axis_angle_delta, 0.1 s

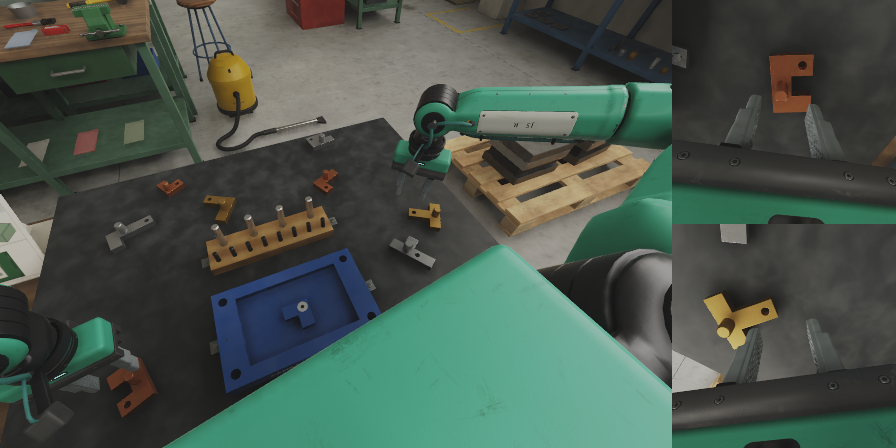R 437 -431 78, 1 1 -100, 76 65 1, 45. L 365 216 82, 1 0 -100, -1 100 0, 45. Base. Camera 119 -38 569, 52 -31 -79, -50 -86 0

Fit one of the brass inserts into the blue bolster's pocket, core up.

right position: -3.1 -2.8 0.1; rotation: -0.23 0.17 -0.96 1.6
left position: 0.0 -0.1 -0.4; rotation: 0.81 0.58 -0.04 0.1
base: 0.0 0.0 0.0
